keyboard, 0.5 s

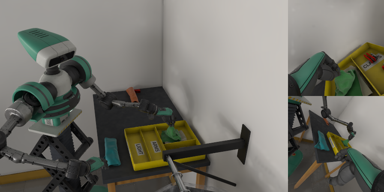R -250 924 976, 11 97 24, 43 -26 86, 68, tips 15 5 125, 21 88 125, 4 89 126, -13 89 122, -27 89 109. L 148 939 1400, 37 93 6, -92 38 -13, 0, tips 15 -38 126, 20 -51 126, 4 -50 126, -13 -47 122, -27 -49 109. Base. Camera 1069, -1 47 88, 100 3 0

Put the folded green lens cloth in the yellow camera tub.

L> a29 f28 s18 q4 l2
